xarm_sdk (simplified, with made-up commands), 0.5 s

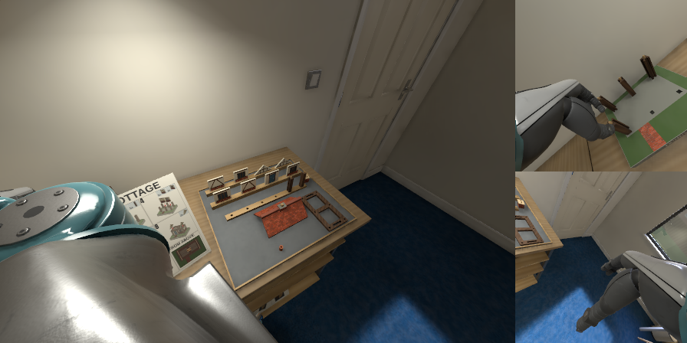R 428 -200 308, 0 0 -100, 100 0 0, 96, tips 15 -12 123, 21 106 124, 4 106 125. L -117 782 148, 0 1 -100, -33 -94 -1, 17, tips 15 -24 125, 15 -70 125, 6 -43 73. Base. Head 43 41. Camera 108 57 618, 55 51 -66, 68 -73 0
right.set_servo_cartesian([428.4, -200.1, 308.3, 180.0, 0.0, 90.0])
right.set_gripper_position(850)
right.move_thumb(15.0, -12.0, 123.1)
right.move_index(21.2, 105.6, 124.3)
right.move_middle(4.0, 106.3, 125.3)
left.set_servo_cartesian([-117.5, 781.6, 147.8, -179.4, 0.2, -19.1])
left.set_gripper_position(154)
left.move_thumb(15.1, -24.2, 124.5)
left.move_index(15.2, -69.7, 125.4)
left.move_middle(6.0, -43.5, 72.9)
base.move(0.0, 0.0, 0.0)
head.move(43.0, 41.4)

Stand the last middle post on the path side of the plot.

right.set_servo_cartesian([428.6, -199.8, 308.5, 180.0, 0.0, 90.0])
left.set_servo_cartesian([-15.0, 771.0, 165.9, -178.6, -0.9, -39.4])
left.set_gripper_position(151)
left.move_thumb(15.3, -23.9, 124.5)
left.move_index(14.7, -69.4, 125.3)
left.move_middle(6.0, -43.5, 74.3)
head.move(42.9, 41.4)
